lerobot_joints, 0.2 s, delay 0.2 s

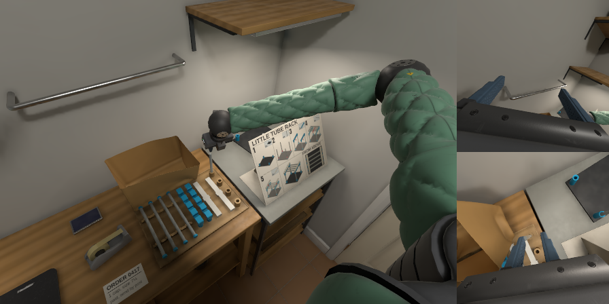R joints 84 51 -107 115 51 -64 75, 752 -218 194, 42 -1 -91, 2 -100 2, 32. L joints 58 92 -43 143 34 -32 -110, 620 332 680, 91 -40 -7, -39 -92 6, 110. Torso joints 849. Base. Head -22 45. Camera 137 -28 810, 65 -26 -71, -37 -93 0
{"right_j1.pos": 84.1, "right_j2.pos": 50.6, "right_j3.pos": -107.3, "right_j4.pos": 114.8, "right_j5.pos": 50.8, "right_j6.pos": -64.3, "right_j7.pos": 75.3, "right_grip.pos": 29, "left_j1.pos": 58.2, "left_j2.pos": 91.6, "left_j3.pos": -42.8, "left_j4.pos": 143.1, "left_j5.pos": 34.5, "left_j6.pos": -31.7, "left_j7.pos": -109.5, "left_grip.pos": 100, "t1.pos": 848.8, "forward.pos": 0.0, "left.pos": 0.0, "turn_left.pos": 0.0, "pan.pos": -21.8, "tilt.pos": 44.7}

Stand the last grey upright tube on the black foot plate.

{"right_j1.pos": 84.9, "right_j2.pos": 51.1, "right_j3.pos": -108.7, "right_j4.pos": 115.9, "right_j5.pos": 53.2, "right_j6.pos": -58.7, "right_j7.pos": 64.3, "right_grip.pos": 29, "left_j1.pos": 58.2, "left_j2.pos": 91.6, "left_j3.pos": -42.7, "left_j4.pos": 143.1, "left_j5.pos": 34.7, "left_j6.pos": -31.7, "left_j7.pos": -109.7, "left_grip.pos": 100, "t1.pos": 848.1, "forward.pos": 0.1, "left.pos": -0.1, "turn_left.pos": 0.0, "pan.pos": -21.7, "tilt.pos": 44.7}
